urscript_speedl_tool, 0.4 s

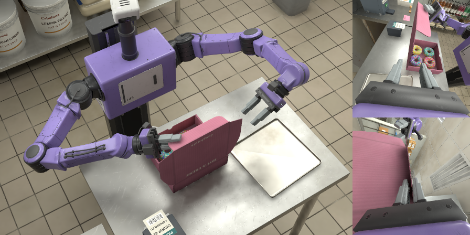R -19 1272 812, 95 -30 -10, -24 -88 40, 14. L 232 1297 926, -71 57 -41, -50 0 86, 46. Base. Camera 2440, -2 81 58, 100 2 0

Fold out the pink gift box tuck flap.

speedl(in_tool([-0.004, 0.028, 0.002, 0.55, 0.00, 0.65]), a=5) # right
rq_move(199) # right
speedl(in_tool([0.000, 0.000, 0.000, 0.00, 0.00, 0.00]), a=5) # left
rq_move(131) # left
set_base([0.000, 0.000, 0.000])
